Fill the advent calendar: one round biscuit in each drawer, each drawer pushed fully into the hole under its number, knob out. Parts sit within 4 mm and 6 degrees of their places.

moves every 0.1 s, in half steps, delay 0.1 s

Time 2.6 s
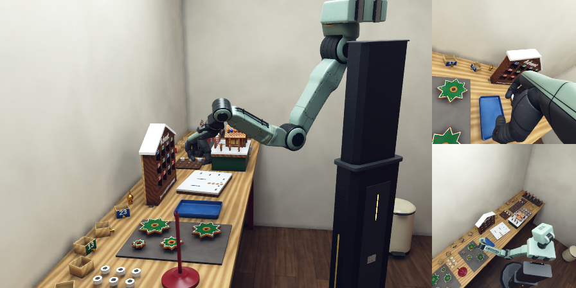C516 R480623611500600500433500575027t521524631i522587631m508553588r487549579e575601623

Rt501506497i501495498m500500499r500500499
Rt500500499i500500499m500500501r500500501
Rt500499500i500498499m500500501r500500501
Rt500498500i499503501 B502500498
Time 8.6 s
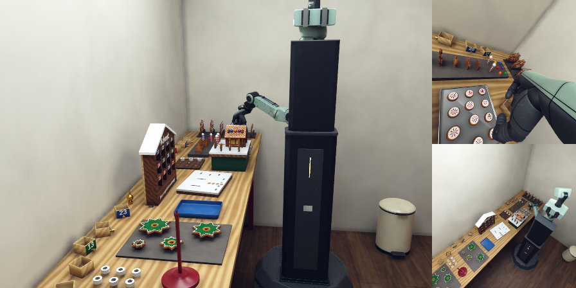C516 R539656876500600500447500585026t522525629i522588631m508552590r487548580e613615790

R553580511500496500500
R545574509500498500500
R530562505502498500500
R514550501502498500500
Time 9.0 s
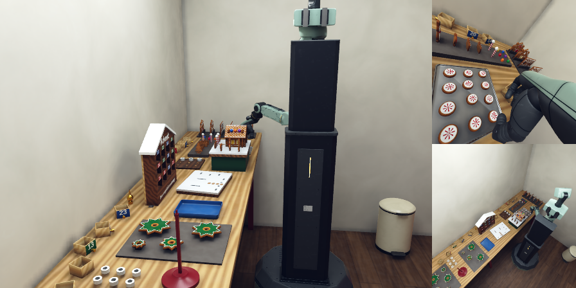C516 R550673878500600500444500583026t522525629i522588631m508552590r487548580e619616786

R504538499
R500526500
R500512500
hold
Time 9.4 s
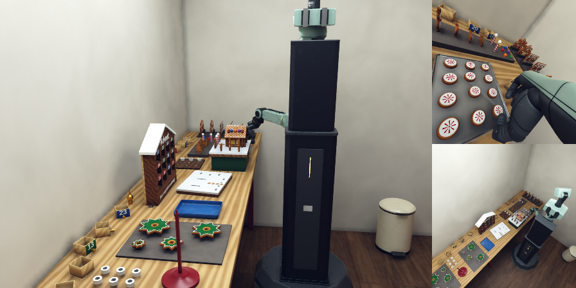C516 R551681879500600500443500582026t522525629i522588631m508552590r487548580e620617785

R500500500
hold
R500500500
R500504500
R502510500
R502518500
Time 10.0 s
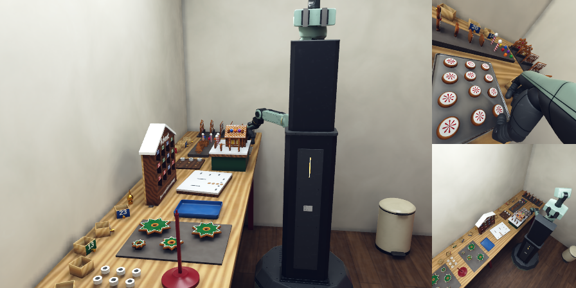C516 R551681879500600500443500582026t522525629i522588631m508552590r487548580e620617785

R502528499
R502532499
R500530500
R500520500
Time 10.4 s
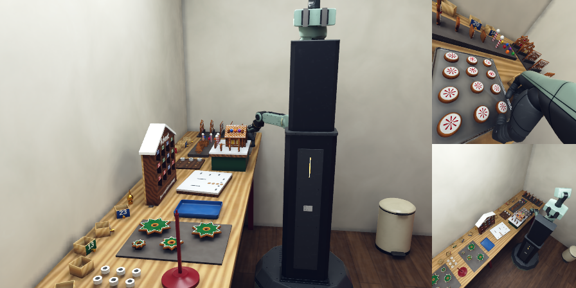C516 R552687878500600500443500582026t522525629i522588631m508552590r487548580e620616785

R500512500
hold
hold
Rt500501500i500498500
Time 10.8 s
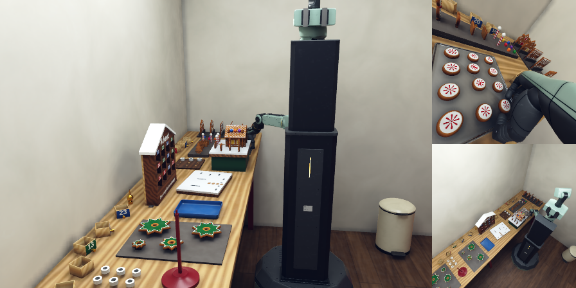C516 R551690879500600500443500582026t522525628i522587630m508552590r487548580e619616786

Rt501505500i501495500
Rt500508500i501492500
Ri500499500
Rt500501500i500499500m500500498r500500498
Ri500499499m500499496r500500496
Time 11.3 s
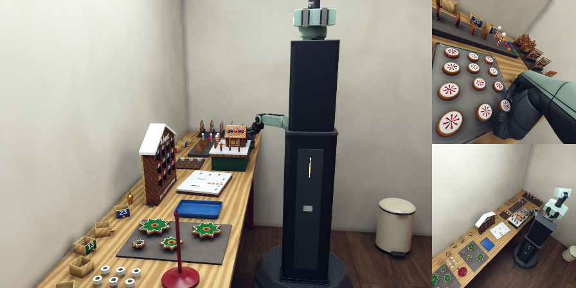C516 R551690879500600500443500582016t522531629i523582630m508552590r487548580e619616786

hold
R500502500t500501500i500497500m500500496r500500496
Rm500500496r500500497
Rt500502499r500501497
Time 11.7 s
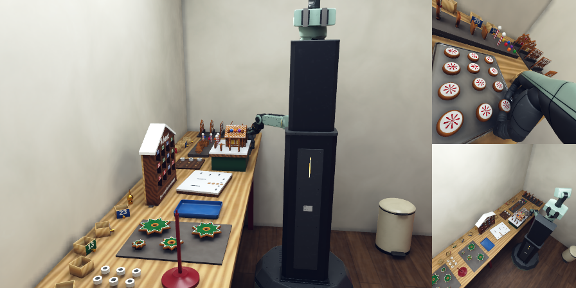C516 R551690879500600500443500582017t522531628i523581629m508551586r487548576e619616786

Rt500503499i500498500m500500497r500501498
Rm500501498r500501498
R500500500m500501498r500501498
R500498500i500497500
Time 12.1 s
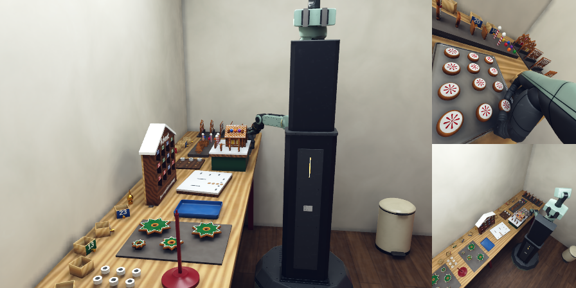C516 R551690879500600500443500582016t522532628i523581630m508552581r487549572e619616786

R500494500
R500492500
R500490500
R500488500
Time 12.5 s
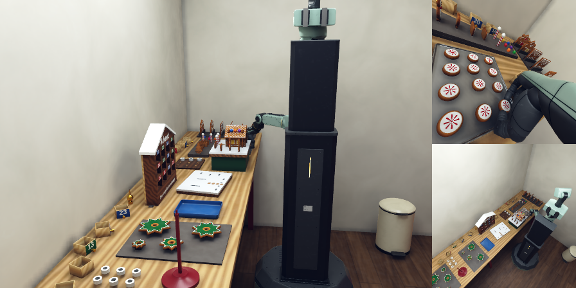C516 R551689879500600500443500582016t522532628i523581631m508553580r487550571e619616786

R500474500
R499460504
R494458517498494500500
R485464535498484500500
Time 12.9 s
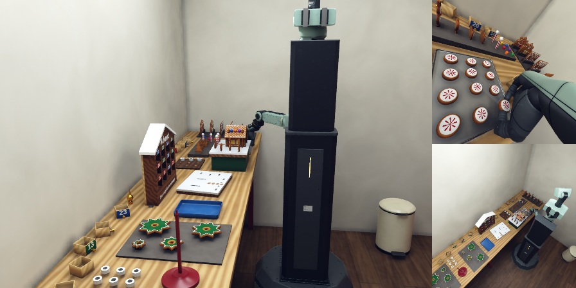C516 R551683879500600500443500582016t522532628i523581631m508553580r487550571e620617785

R476468558500476500500
R469468575500472500500
R468462579500470500500
R469458575500470500500
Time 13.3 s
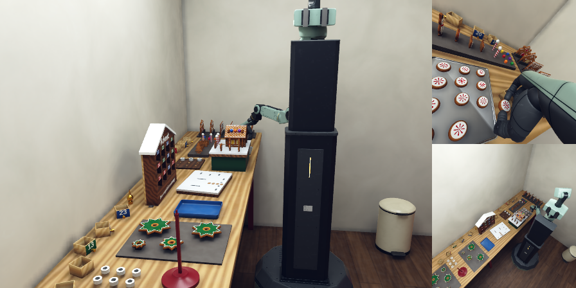C516 R546676890500600500430500572016t522532628i523581631m508553580r487550571e614613798

R475462562500474500500
R482474549500480500500
R489500528500488500500
R495520513
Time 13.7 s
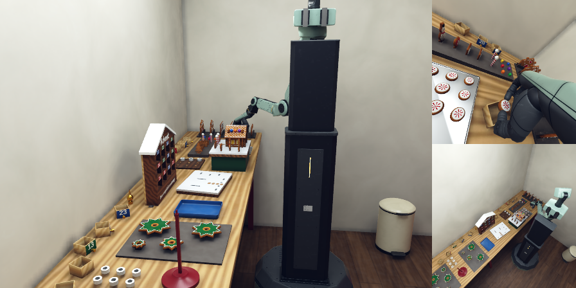C516 R541668905501600500417501556016t522532628i523581631m508553580r487550571e607605815

R500526502
R500520500502500500500
R500512498
R500504500
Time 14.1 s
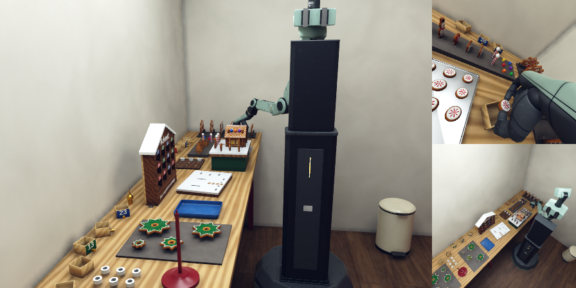C516 R540673906501600500416501554016t522532628i523581631m508553580r487550571e606604818

hold
hold
R500504500
R500508500
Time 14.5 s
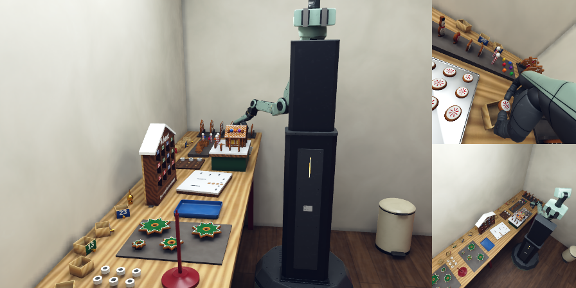C516 R540673907501600500416500555016t522532628i523581631m508553580r487550571e606604818

R500516500500498502500t501502500i501497498
R500522500
R500524500
R500522500
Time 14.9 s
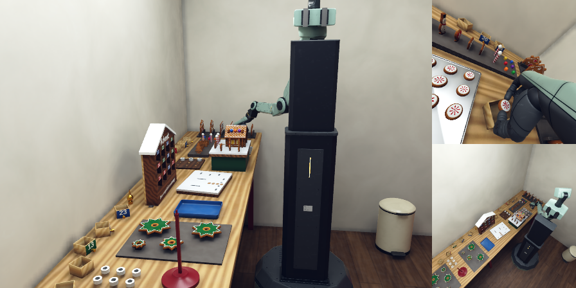C516 R540677907500600500416500554016t523532629i523580630m508553580r487550571e606603819

R500516500
R498510500
hold
R500502500
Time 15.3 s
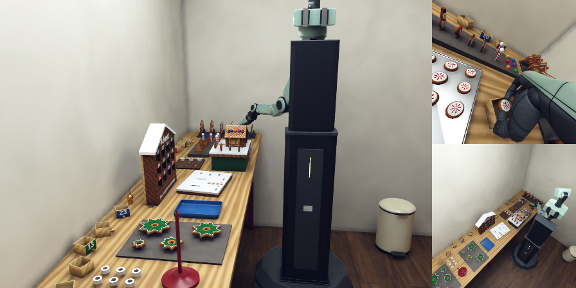C516 R540681907500600500416500554016t523532629i523580630m508553580r487550571e605603820

Rt500501500i500499500
Rt500499500i500501500
hold
Rt500499500i500501500
Rt500498500i500501500
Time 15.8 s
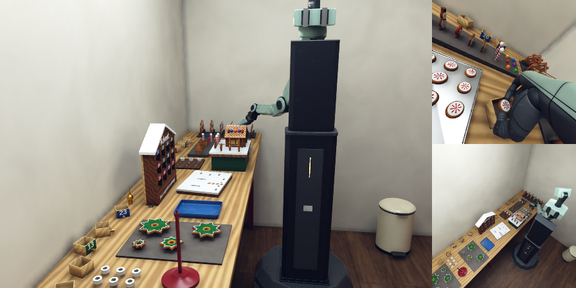C516 R540681907500600500416500554017t523531629i523581630m508553580r487550571e605603820

Rt500496501i500503500
Rt500497500
hold
Ri499502500
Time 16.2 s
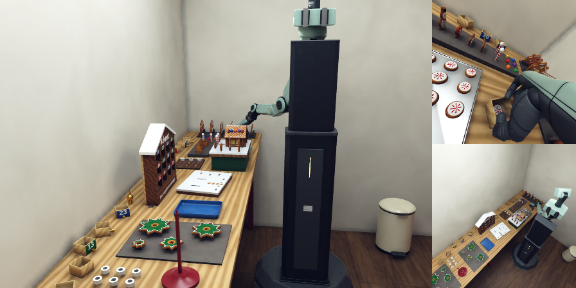C516 R540681907500600500416500554022t523527630i523584630m508553580r487550571e605603820

R500498500
R500486500
R500476500i500499500m500500503r500499503
R500472500m500500506r500499505
R500474500i500500501m500500507r500499506
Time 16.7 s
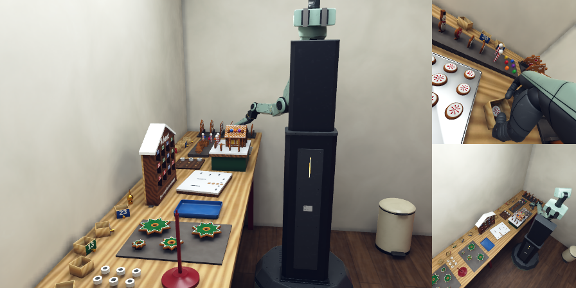C516 R540678907500600500416500554023t523527629i522585630m508553581r487550571e605603819

R500484500m500500505r500499505
Rm500500503r500499504
Rm500500502r500500502
Rr500500501
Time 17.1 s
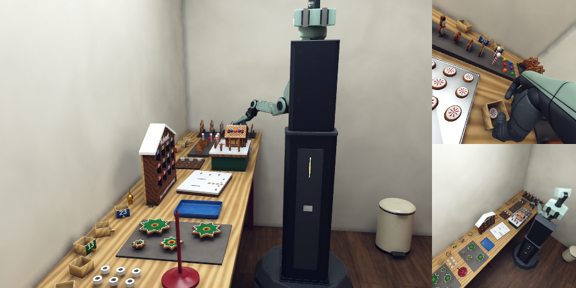C516 R540674907500600500416500554023t523527629i522585631m508552588r487548578e606604818

hold
Rt500498504i499504506
Rt500488515i497516516
Rt500476519i497530517
Rt499467514i499533510
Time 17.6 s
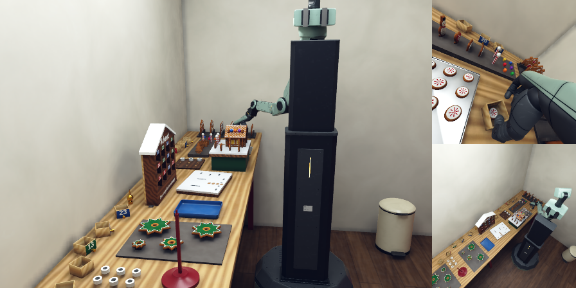C516 R540674907500600500416500554036t523520639i520597643m508552589r487548579e606604819

Rt497472504
Rt497484499
hold
Ri500502499
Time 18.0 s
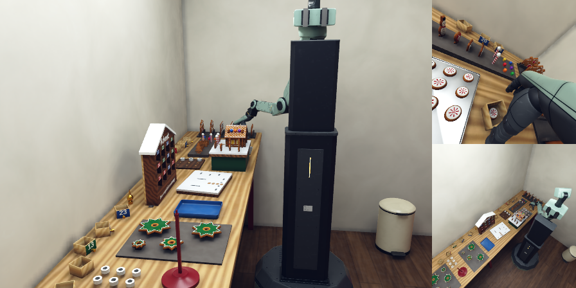C516 R540674907500600500416500554081t520488648i520623649m508552589r487548579e606604819

hold
hold
hold
R502498500498504501500t500506501i500499500
R506496501495506503500t500509501i500495500
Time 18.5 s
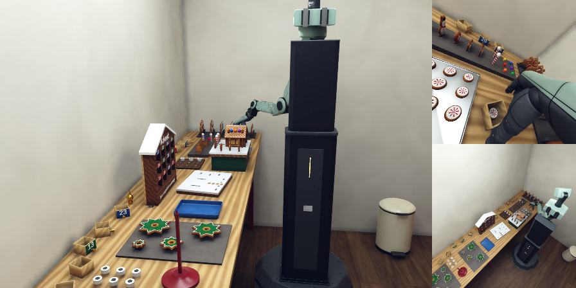C516 R540674907500600500416500554080t520487648i520620650m508552589r487548579e606604819

R510496502492510506500t500511501i499493500
R512496503487516509500t500511500i499494499
R513494505485520513500t500511500
R515494506482522514500t500511500i500495499
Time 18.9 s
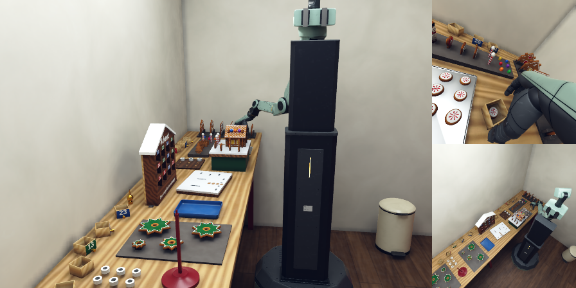C516 R541673907493599492422500562060t520502649i519610651m508552589r487548579e607604819

R517494504482522516500t500504500i500493500
R519492505483524519500t500504500i500497500
R518494502483524519500i500497500
R518494502485524519500t499500500i500501500
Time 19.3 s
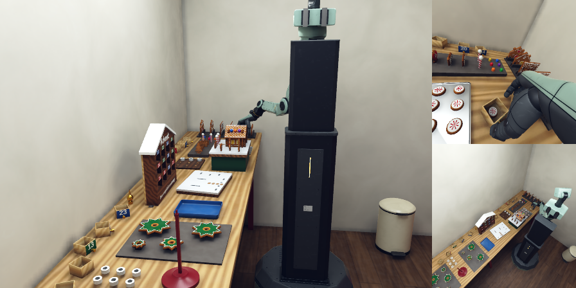C516 R545672907478596481434500575050t520509649i519604650m508552589r487548579e610604819

R517492504485524519500t500503500i501496500m500500498r500500498
R520494503487524519500t500501500i500499500m500500501r500500501
R518494502489524520500i500500499m500500501r500500501
R518494502488524522500t500506500i500497500m500500498r500500499
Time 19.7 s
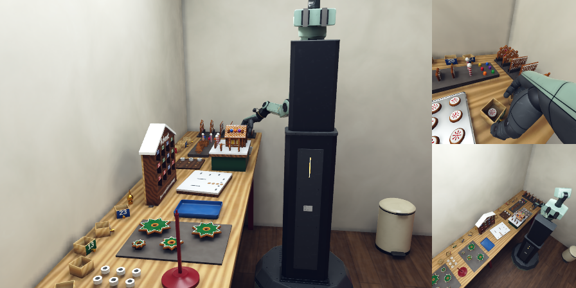C516 R548670908460589477450500586047t520511649i520602650m508552589r487548579e614606817

R518492500488524522500t500501500i500499500m500501500r499500500
R518494500490524522500t500499500m500500501r500500501
R516496500492522523500m500500502r500500501
R516496502493520521500
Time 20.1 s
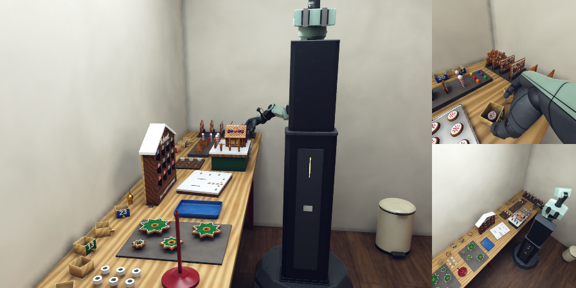C516 R551668908441578479467500594046t520512649i520601650m508553590r486548580e618609812

R513502499494516515500
R508508500498512510500
R504516499499506506500
R500520498
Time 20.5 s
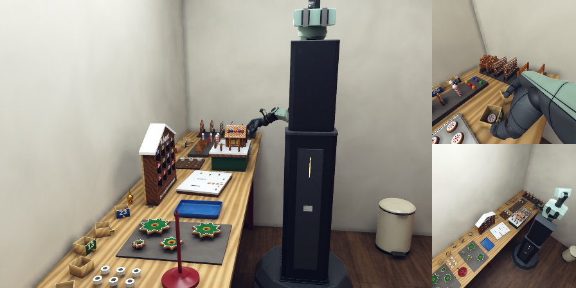C516 R553669909431571484477500597047t520511649i520601650m508553590r487548580e621611808

R500512500
R500504500
hold
hold
R492504498
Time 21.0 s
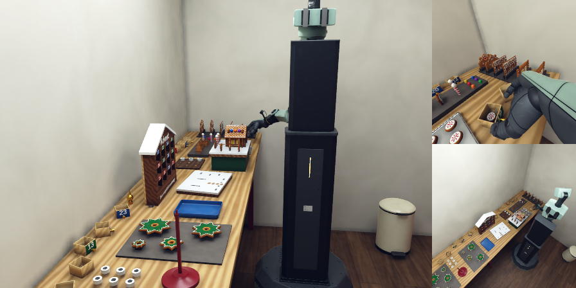C516 R553671908431570484477500597047t520511649i520601650m508553590r487548580e621611808

R484512498
R474522496
R468530494502500499500
R476534496
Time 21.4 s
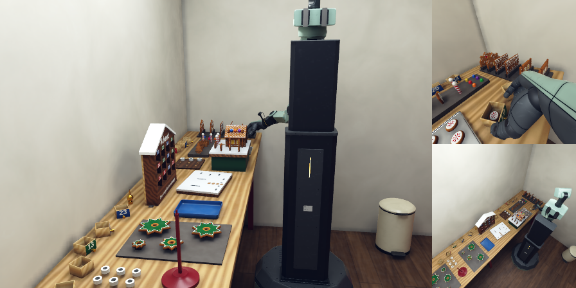C516 R549675908431571484477500597047t520511649i520601650m508553590r487548580e619610809

R488534497
R496528499
R500522498
hold
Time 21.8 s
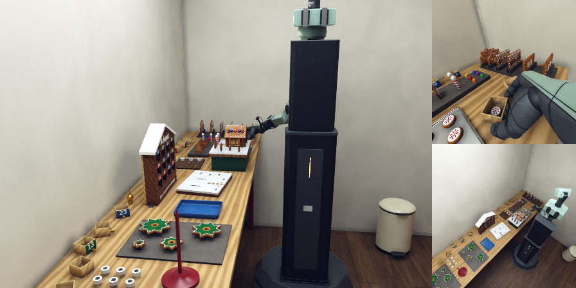C516 R546681907431571484477499597047t520511649i520601650m508553590r487548580e617609812

R500502500
hold
Rt500502500i500499500
Rt500505500i500495500
Rt500509500i500492500
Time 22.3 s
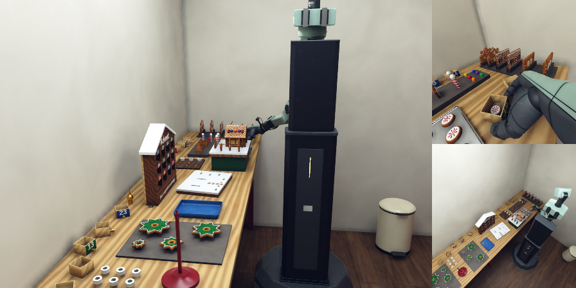C516 R546682907431571484477499597046t520511649i520601650m508553590r487548580e617609813

Rt500511500i500490500
Rt499500500i500499500
Rt500505499i500494499m500500498r500500499
Rt501512498i502487498m500499496r500500496
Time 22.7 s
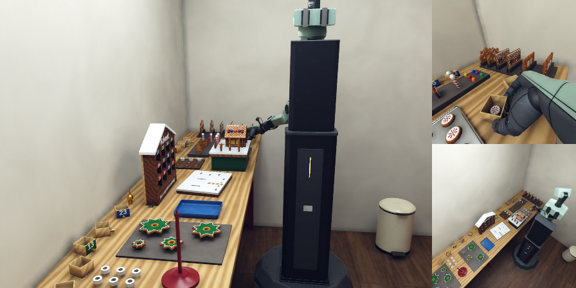C516 R546682907431571484477499597036t519518649i520594650m508553590r487548580e617609813

Rt501519497i502481497
Rm500500496r500500496
Rt501519497i502480497m500500496r500500497
Rm500500496r500500497
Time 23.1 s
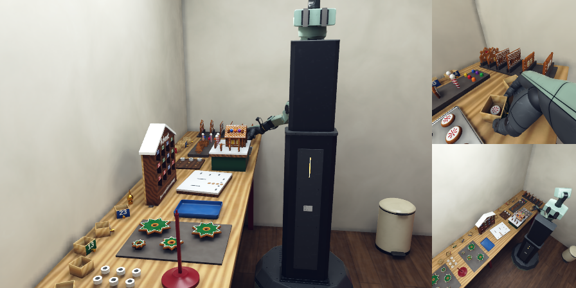C516 R546682907431571484477499597033t519520648i520592650m508552585r487548575e617609813

Rm500500496r500501497
Rt502520497i502481497m500500496r500501497
hold
R500492500500500502500m500500497r500501497
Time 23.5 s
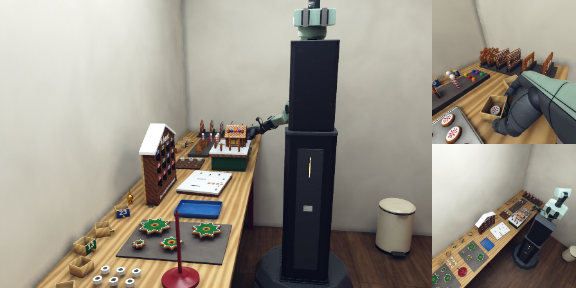C516 R546682907431571484477499597033t519520649i520591650m508552580r487549571e617609813

R500484500
R500470500500500502500m500501498r500501498
R500458498
R498460493m500502498r500502499
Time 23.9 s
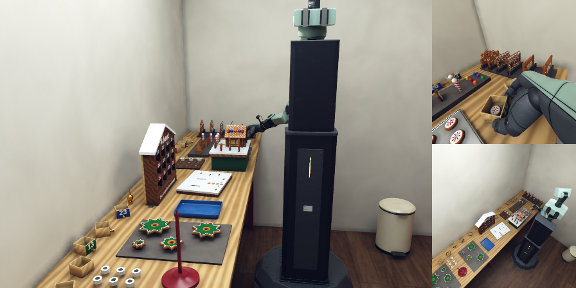C516 R546677907430570484478499597033t519520649i519592650m508553577r487550569e618609811

R491466487500502500500
R480466472500506500500
R469466457500510502500
R459464442500512502500
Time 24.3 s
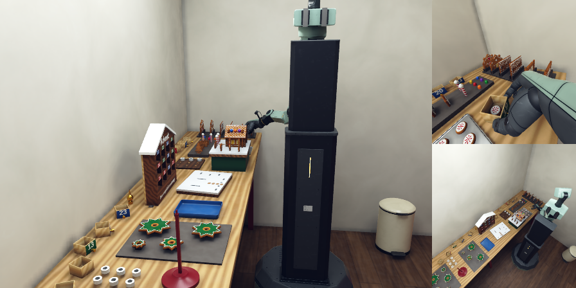C516 R543669903430570487481500598034t519520649i519592650m508554575r487552568e619612804

R453460433500512500500
R451460430500512500500
R453462433500514502500
R454464435500514502500
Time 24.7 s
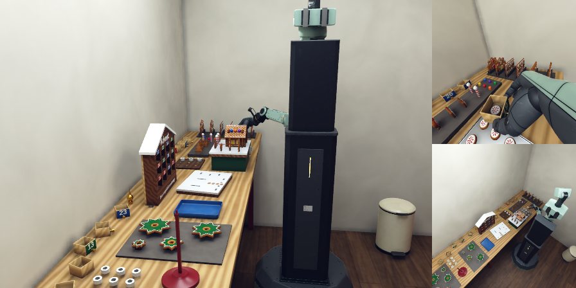C516 R533660888429571494491499600034t519520649i519592650m508554575r487552568e620616789

R454464437500512502500
R454464437500512502500
R452462435500512502500
R451460430498514501500
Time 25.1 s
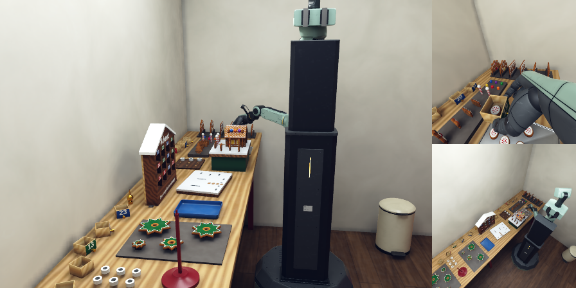C516 R522652874429570502502499600034t519520649i519592650m508554575r487552568e622617779

R448458427498514500500
R446456427500514500500
R444454425500514502500
R443454422500516502500
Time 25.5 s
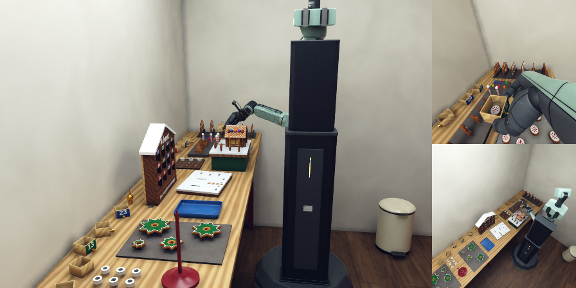C516 R511643858430570510513499599034t519520649i519592650m508554575r487552568e622617776

R443454422498516500500
R446456427498514500500
R450460436498512500500
R461470449498508500500t501520497
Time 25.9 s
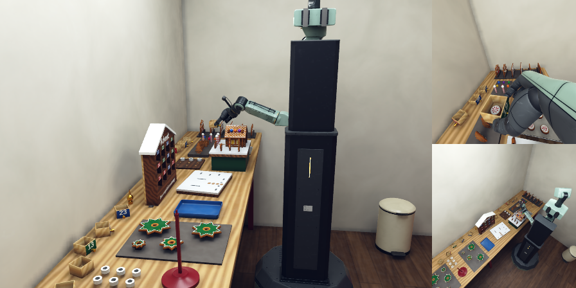C516 R499632842431570519526499597034t519520649i519592650m508554575r487552568e615617776

R470478462498506500500
R480484472500504500500
R486486480500504500500
R492494490
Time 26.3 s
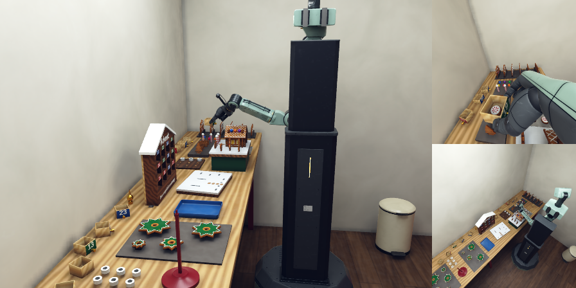C516 R493627834432570523531499595033t519521649i519592650m508554575r487552568e607615776

hold
hold
hold
B500500501
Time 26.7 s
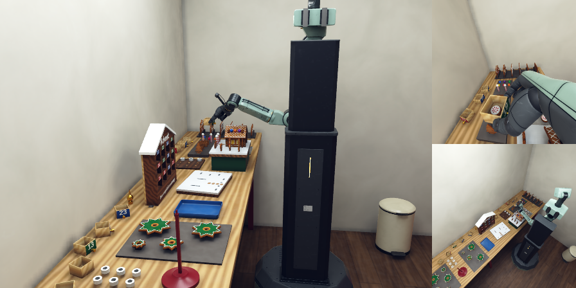C516 R492627833432570523531500595033t519521649i519592650m508554575r487552568e606615776

B500500506
B500500516
B500500527
R499500498 B500500537
